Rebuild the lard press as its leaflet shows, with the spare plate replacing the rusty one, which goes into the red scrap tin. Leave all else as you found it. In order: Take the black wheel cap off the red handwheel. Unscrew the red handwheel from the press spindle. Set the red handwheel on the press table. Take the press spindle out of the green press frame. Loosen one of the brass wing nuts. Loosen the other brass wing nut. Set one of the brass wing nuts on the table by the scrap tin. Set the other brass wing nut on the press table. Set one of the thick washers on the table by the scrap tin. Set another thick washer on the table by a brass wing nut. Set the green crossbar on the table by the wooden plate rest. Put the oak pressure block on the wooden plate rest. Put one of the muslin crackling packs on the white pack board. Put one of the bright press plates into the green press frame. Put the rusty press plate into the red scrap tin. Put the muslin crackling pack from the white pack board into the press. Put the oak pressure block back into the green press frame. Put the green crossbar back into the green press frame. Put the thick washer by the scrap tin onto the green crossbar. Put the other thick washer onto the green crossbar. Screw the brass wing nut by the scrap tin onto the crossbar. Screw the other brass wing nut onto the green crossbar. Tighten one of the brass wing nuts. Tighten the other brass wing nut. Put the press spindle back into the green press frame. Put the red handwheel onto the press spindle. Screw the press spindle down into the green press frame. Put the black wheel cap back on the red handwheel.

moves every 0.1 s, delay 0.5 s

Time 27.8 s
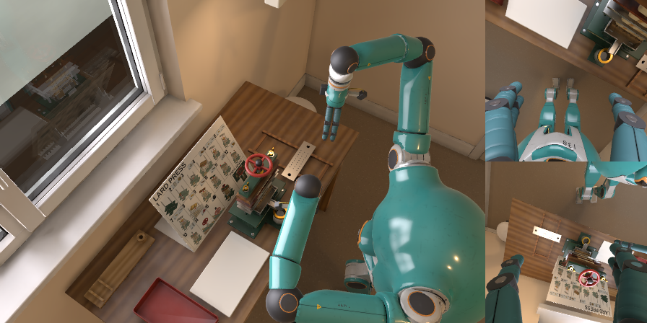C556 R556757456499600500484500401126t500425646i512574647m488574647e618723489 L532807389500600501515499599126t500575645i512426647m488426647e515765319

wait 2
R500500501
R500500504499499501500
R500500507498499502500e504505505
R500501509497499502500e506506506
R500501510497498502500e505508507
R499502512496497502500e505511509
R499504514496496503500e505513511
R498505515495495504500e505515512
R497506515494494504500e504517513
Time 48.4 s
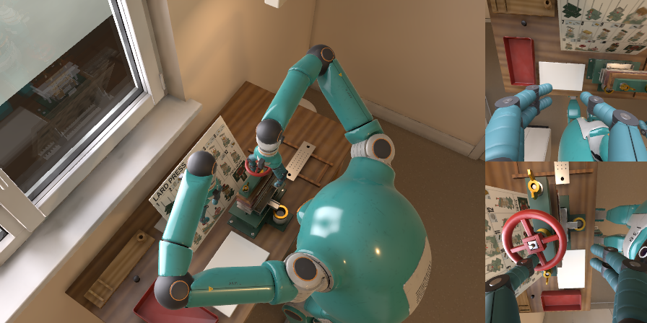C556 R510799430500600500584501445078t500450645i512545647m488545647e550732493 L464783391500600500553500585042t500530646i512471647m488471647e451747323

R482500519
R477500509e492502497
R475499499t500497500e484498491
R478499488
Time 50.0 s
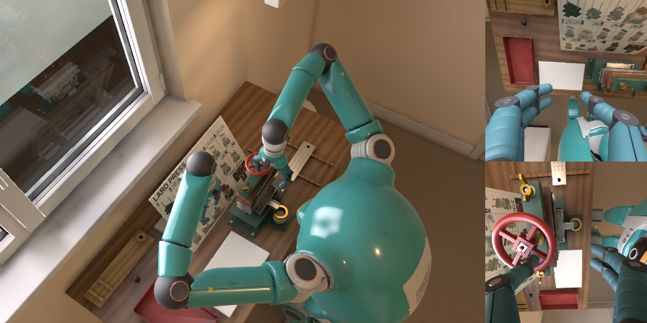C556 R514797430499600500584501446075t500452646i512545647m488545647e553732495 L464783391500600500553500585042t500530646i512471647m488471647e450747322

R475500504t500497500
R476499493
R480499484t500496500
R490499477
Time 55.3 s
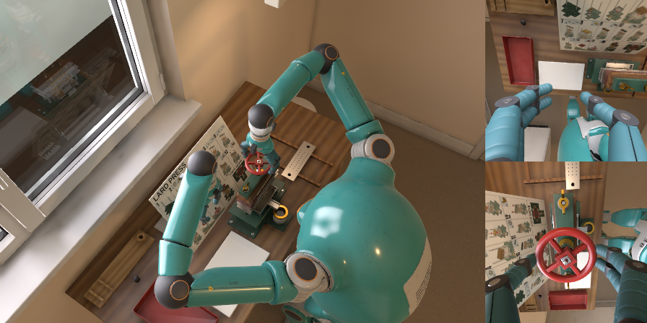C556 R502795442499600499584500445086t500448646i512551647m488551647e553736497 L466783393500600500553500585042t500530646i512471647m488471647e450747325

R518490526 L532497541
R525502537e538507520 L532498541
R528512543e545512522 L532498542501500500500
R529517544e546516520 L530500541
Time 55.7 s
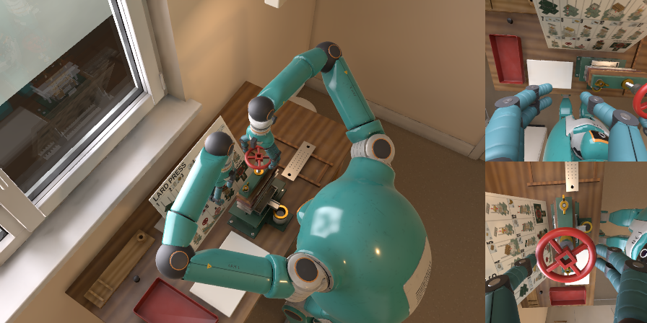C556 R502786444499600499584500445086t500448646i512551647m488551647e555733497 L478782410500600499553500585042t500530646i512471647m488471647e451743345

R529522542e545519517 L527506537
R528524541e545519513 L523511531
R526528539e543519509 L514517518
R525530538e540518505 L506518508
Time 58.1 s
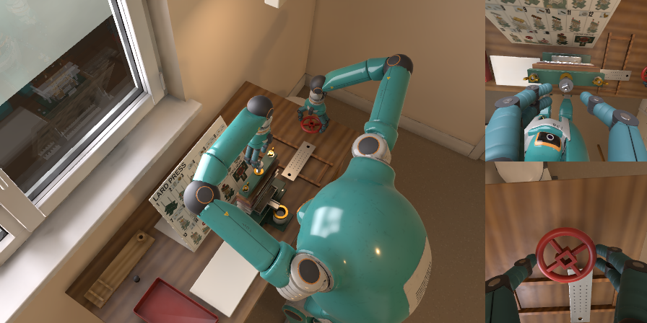C556 R563863534500600500584500445086t500448646i512551647m488551647e617760510 L502788442501600500553499585042t500530646i512471647m488471647e463742379

R499507500501500500500t500523498i500482499m500482499 L500503500500506500500
R499514499t500529497i500478499m500477499e489504504 L500506499500513500500
R500515499t500530497i500477499 L500507499500515500500
R499511500t500524498i500482499m500481499 L500507500501515500500
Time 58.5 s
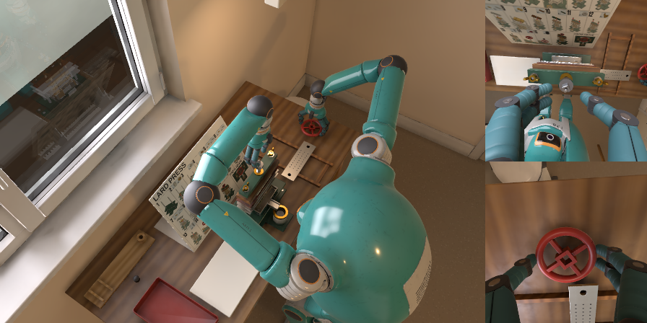C556 R563868534499600500584501445086t500448646i512551647m488551647e615762511 L501788442501600500553499585042t500530646i512471647m488471647e464742379

Rt500508500i500494500m500494500 L500510500501513500500
Rt500499500i500501500m500501500 L500514500500509500500
R501502500t500498500i500503500m500503500 L500518500
R501499499t500498500i500504500m500504500 L500520500500501500500
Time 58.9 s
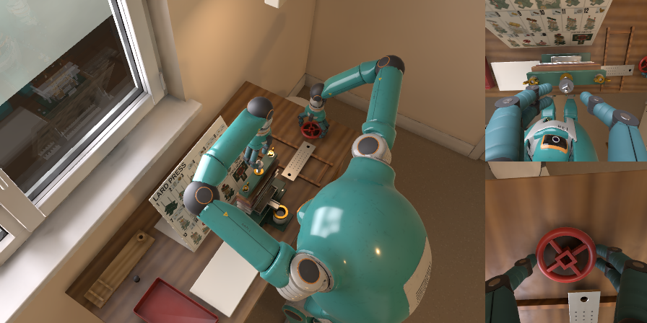C556 R563873534499600501584501445085t500448646i512550647m488550647e612763513 L501790442501600500565499576042t500530646i512471647m488471647e463744380

R501489499t500497500i500505500m500505500 L500515500
R500476499t500494500i500507500m500507500 L500507500t500495500i500504500m500505500
R496463495i500505500m500505500 L501503500i500505500m500506500
R491456490t500497500 Lt500495500i500505500m500506500
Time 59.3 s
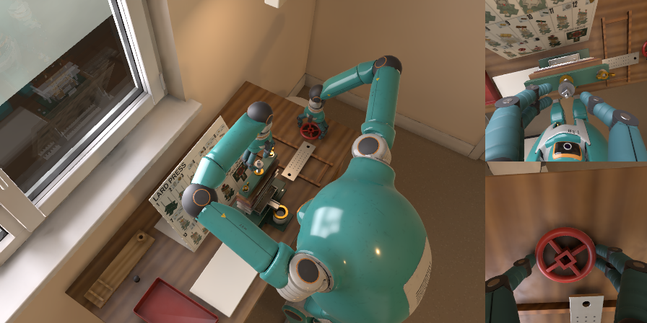C556 R563874534500600501584500445088t500446645i512551646m488551646e611764513 L501795442501600501575499566042t500530646i512471647m488471647e462747380

R485454484 Lt500495500i500505500m500506500
R481454480500500499500 Lt500495500i500505500m500506500
R480455478 Lt500495500i500505500m500506500
R479456477 Lt500499500i500505500m500506500
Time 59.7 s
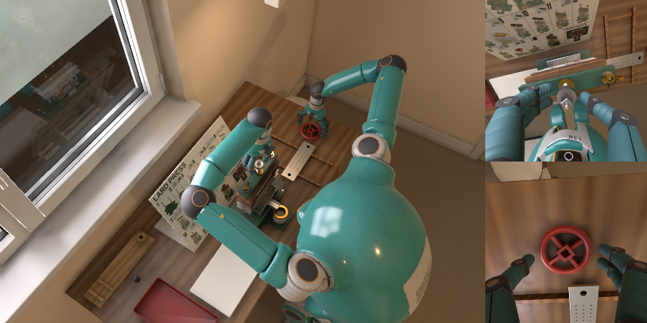C556 R562865533499600501584501445101t500440645i512558647m488558647e617760510 L502800442501600501575499566036t500527646i512474647m488474647e460750380

R479456476 Li500505500m500506500
R478456476 Lt500494498i500503499m500504498
R478456477 Lt500483494i500509497m500511496
R479457477 Lt500474488i500516493m500517492
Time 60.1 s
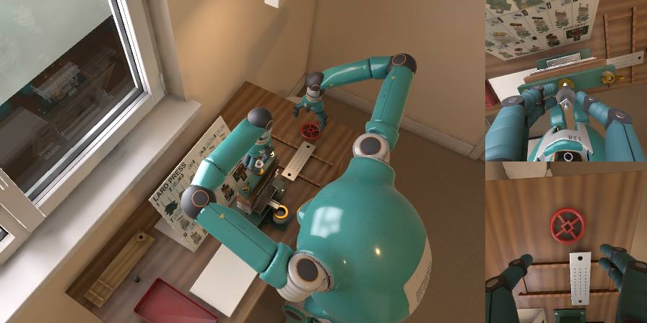C556 R555844525500600501584501445102t500439645i512559647m488559646e621757508 L502800442501600501575499566025t500522646i512480647m488481647e460750380

R479456476 Lt500472487i500519492m500520491
R479457477 Lm500521491
R478456477499501500500e476489504 L499499499
R479457477e474487503 L499498499500497500500
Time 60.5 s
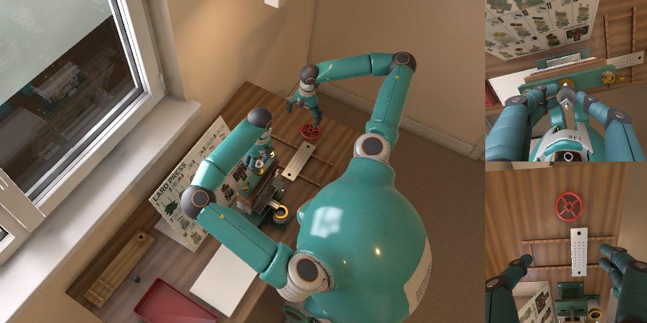C556 R545825515500600501583501445102t500439645i512559647m488559646e618755508 L502800442501600501575499566022t500522646i512482646m488483647e460750380

R482463480e476489502 L499498500500478500500
R486472484500500499500e480490501 L499498500500458500500
R492485491 L499498499500449500500
L499498499500448500500
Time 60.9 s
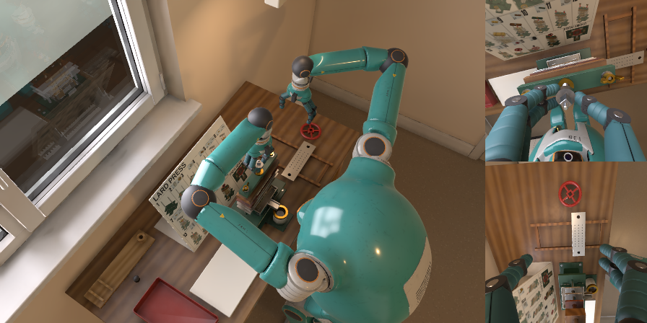C556 R536806504500600500583501445102t500439645i512559647m488559646e610752510 L502800442501600501575499566020t500520645i512483646m488483646e460750380

R500500500 L499498499500447500500e503485494
L499498499500446500500
L499498499500446500500
L499498499500447500500
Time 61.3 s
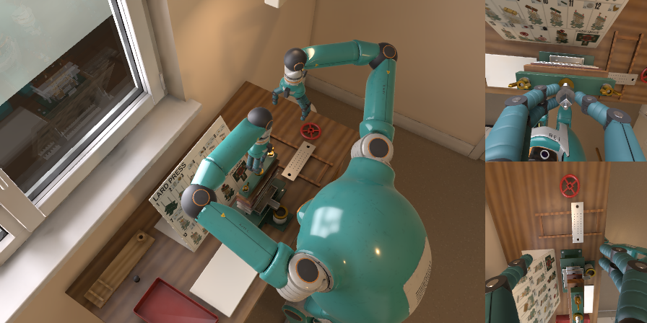C556 R530794497500600500583500444102t500439645i512559647m488559646e602747511 L502800442501600501534499594020t500520645i512483646m488483646e461747380

L500498500500447500500
L500499500499448500500
L500499500499447500500e508484497
L499499500500451500500
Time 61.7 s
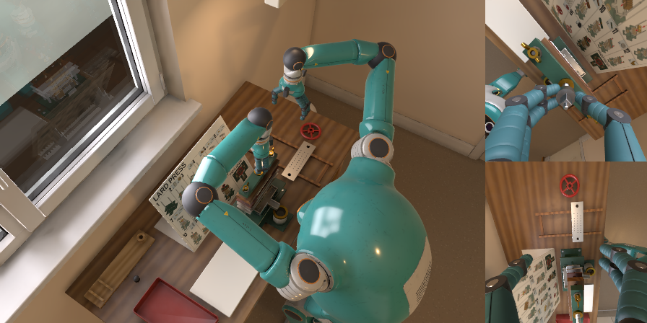C556 R530793497500600500583500444102t500439645i512559647m488559646e602747511 L502800442501600501457499590020t500520645i512483646m488483646e463742378

L500496500500469500500
L500493500
hold
L500498500
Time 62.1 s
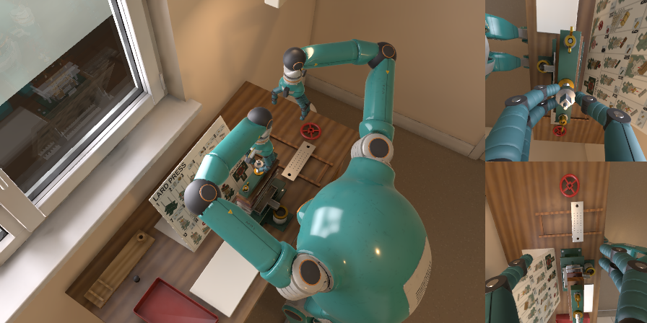C556 R530794497500600500583500444102t500439645i512559647m488559646e602747511 L502800442501600500406501533020t500520645i512483646m488483646e465736377

hold
hold
R493499485t500511500i500491500m500491500 L500488500
R486498470t500515500i500488500m500488500 L499477500
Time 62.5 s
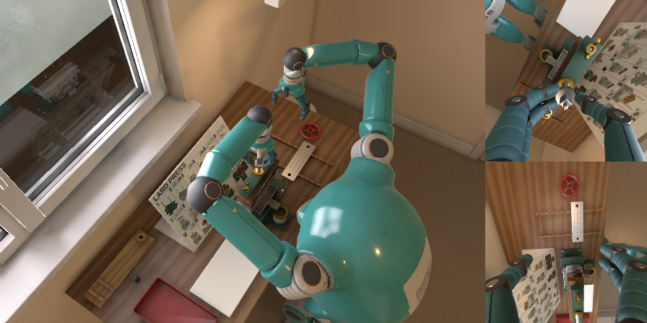C556 R530794497500600500583500444102t500439645i512559647m488559646e602747511 L501798442501600501400501506020t500520645i512483646m488483646e467733376

R482496459t500512500i500488500m500488500 L492474497500498500500
R479495453i500488500m500488500 L483479494500497500500
R478496451499500501500t500502500i500488500m500488500 L468486491500496500500
R478498452t500503500i500488500m500488500e462487493 L456493487500495500500
R481504456t500506500i500489500m500488500e463488491 L450497485500494500500
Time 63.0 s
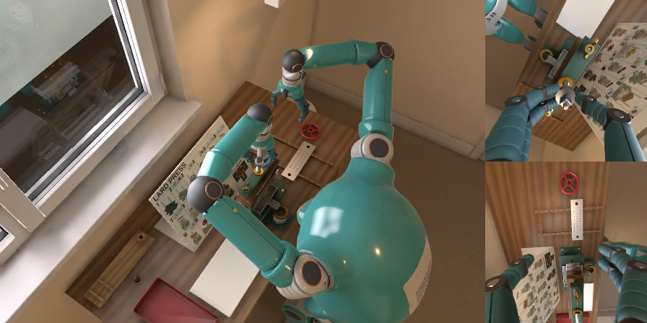C556 R527793491500600500583500444087t500448646i512552647m488552646e597746511 L501793442501600501400501506020t500520645i512483646m488483646e468731375

R484510463t500509500i500495500m500495500e466493491 L449499484500494500500
R490516478t500511500i500495500m500495500e479502497 L449502485499494500500
R496518491t500501500i500499500m500499500e491504500 L449502485499494500500
R499512498t500506499i500492499m500492499 L449501485500494500500
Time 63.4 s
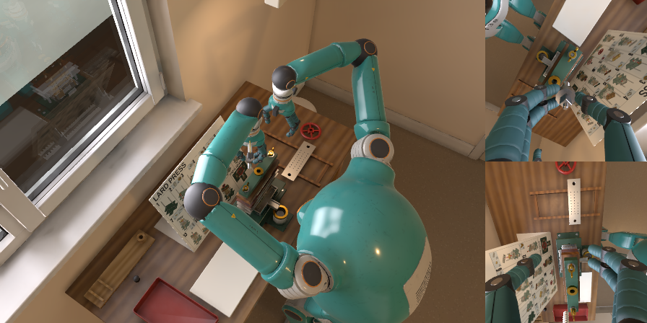C556 R518792471500600500583500444067t500454646i512538647m488538646e581741509 L489787438501600501400501500020t500520645i512483646m488483646e464731368

R500504499t500504500i500499500m500499500 L449501485500494501500
Rt500505500 L449502484499494501500
Rt500504500i500498500m500498500 L449501485499494501500
R500500501t500502500i500501500m500501500 L449501485500494500500
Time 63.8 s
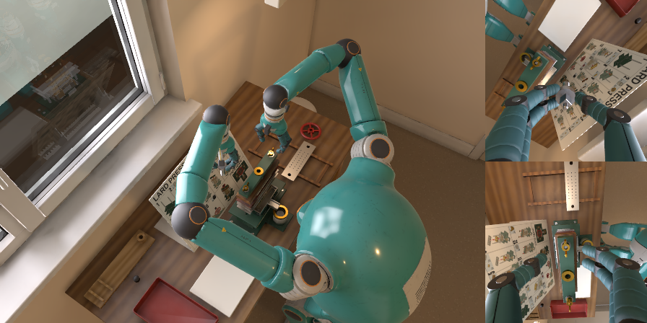C556 R513798460500600500583500444051t500463646i512531647m488531647e571740507 L466787431501600500400501491020t500520645i512483646m488483646e458734358

L449501485500494500500
L449502485500494501500
L450502485500494501500
R500500500 L451502485499494501500
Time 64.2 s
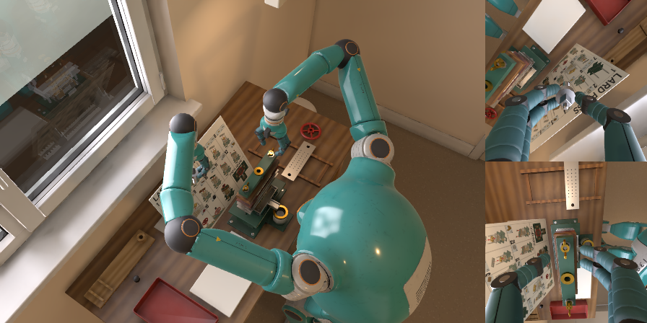C556 R513799459500600499583500444045t500467645i512529646m488529646e571741507 L447788425501600499401501483020t500520645i512483646m488483646e455737353

L454501487500495501500
L463503489500496501500
L475506492500497501500
L481516495500497501500
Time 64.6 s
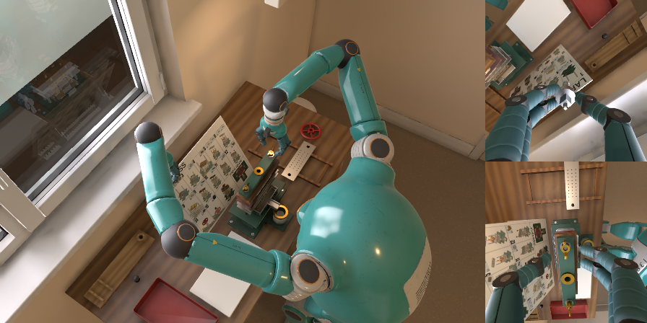C556 R513799460500600499583500444044t500469645i512530646m488530646e571741507 L422789417501600500404501473020t500520645i512483646m488483646e452742351

L482527496500496501500
L480538495499495500500
L479545494500495500500
L481549494500494501500
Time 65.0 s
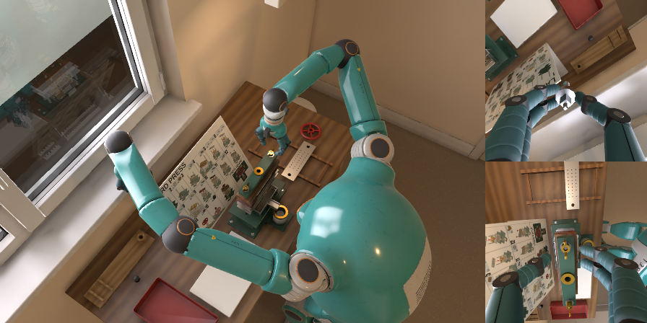C556 R513799460500600499583500444044t500469645i512530646m488530646e571741507 L406791412501600499406501467020t500520645i512483646m488483646e451746356

L484549495500494501500
L490551497
L496553500500498500500
L500553500
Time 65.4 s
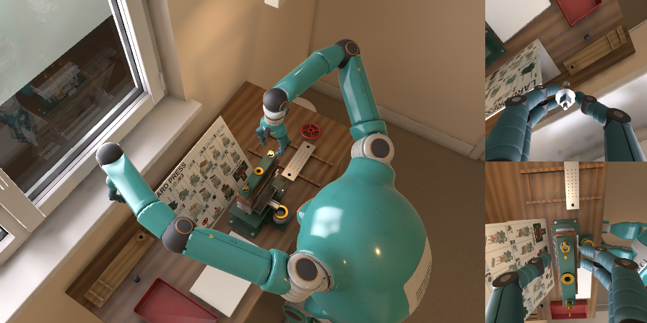C556 R513799460500600499583500444044t500469645i512530646m488530646e571741507 L397806410501600499408501461020t500520645i512483646m488483646e449755358

L500551500
L500543500
L500532501
L500517500
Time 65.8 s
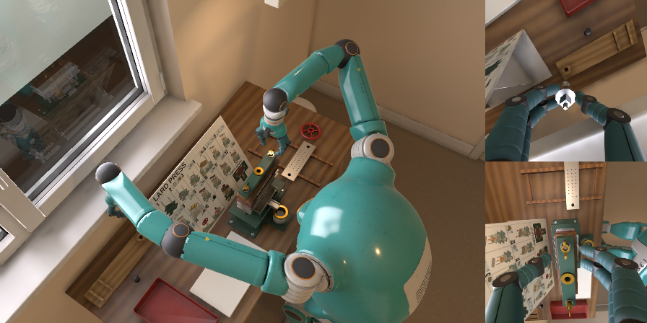C556 R513799460500600499583500444044t500469645i512530646m488530646e571741507 L392829408501600499411500455020t500520645i512483646m488483646e447767359

hold
hold
L500499500
L500501500
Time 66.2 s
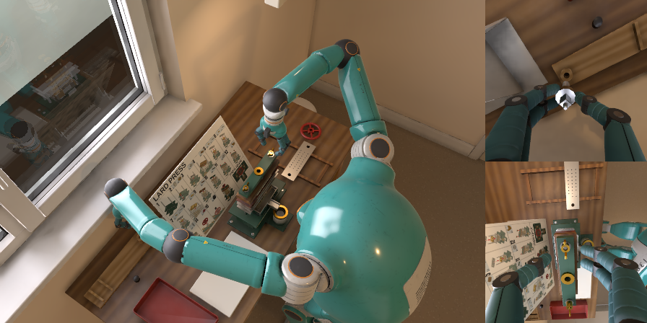C556 R513799460500600499583500444044t500469645i512530646m488530646e571741507 L393847408501600499411500455020t500520645i512483646m488483646e447776360

L502507497e499498495
L503514493501501500500t500474488i500519491
L502514494
L500511498
L500509501
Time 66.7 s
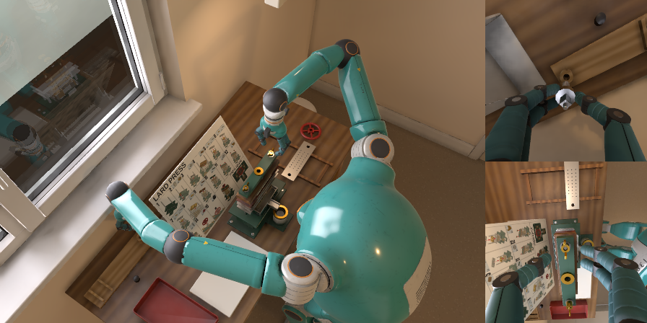C556 R513799460500600499583500444044t500469645i512530646m488530646e571741507 L393849408501600499411500455020t500520645i512483646m488483646e447777360

L500509500
L500505500
hold
hold
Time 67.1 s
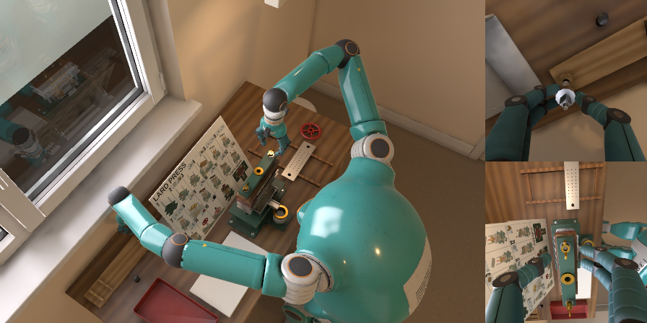C556 R513799459500600499583500444044t500469645i512530646m488530646e571741507 L393854406501600500410501456020t500520645i512483646m488483646e446778357

L500504500
L500510500
L500513500
L500511500t500480492i500515495m500516494
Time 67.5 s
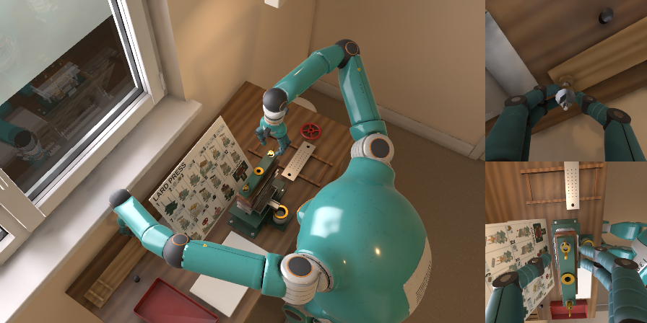C556 R513799460500600499583500444044t500469645i512530646m488530646e571741507 L393857406501600500410501456020t500520645i512483646m488483646e446780358

Lt500493498i500505498m500506498
Lt500501500i500499500m500499500
Lt500502500i500498500m500498500
L500500500t500503500i500497500m500497500
